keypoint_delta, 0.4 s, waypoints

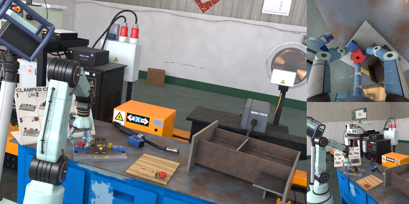R -277 663 1501, 0 100 0, 92 0 40, 50, tips 0 -33 146, 28 16 146, -28 16 147. Base. Camera 1624, 3 26 96, 99 -13 0

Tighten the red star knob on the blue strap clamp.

R500500500545500456455500544t500499500i500500500m500500500 B500500500
